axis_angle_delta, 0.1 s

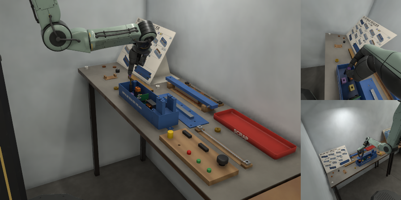R 500 51 144, -22 20 -96, 66 75 0, 0, tips 19 43 148, 22 70 150, 8 54 76, -13 52 68. Base. Camera -225 -1154 671, 51 74 -43, 83 -56 2

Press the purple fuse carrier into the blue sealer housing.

position: 0.0 -0.9 -2.5; rotation: 0.56 0.81 -0.18 3.8; gripper: 0.0; thumb: 0.1 0.9 -0.3; index: 0.1 -0.9 -0.3; middle: 0.0 0.0 0.0; ring: 0.0 0.0 0.0
base: 0.0 0.0 0.0
